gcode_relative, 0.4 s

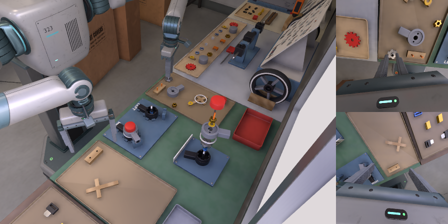R 488 -238 949, 0 0 -100, -60 -80 0, 128. L 422 326 849, 0 0 -100, 25 -97 0, 26. Base. Camera 941 -518 1642, -35 58 -74, 83 55 4

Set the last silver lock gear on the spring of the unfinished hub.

T2 G91 G1 X0.5 Y-0.4 Z-17.3
